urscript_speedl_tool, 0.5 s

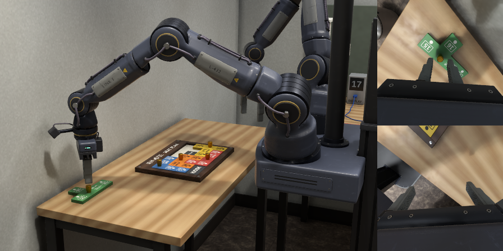R 226 503 1853, 0 100 0, -38 0 92, 110. L -291 572 1423, 0 100 0, -27 0 96, 30. Base. Camera 1371, 0 28 96, 100 0 0

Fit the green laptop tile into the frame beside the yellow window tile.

speedl(in_tool([0.000, 0.000, 0.000, 0.00, 0.00, 0.00]), a=5) # right
rq_move(1) # right
speedl(in_tool([0.000, 0.002, 0.057, 0.00, 0.00, 0.00]), a=5) # left
rq_move(186) # left
set_base([0.000, 0.000, 0.000])
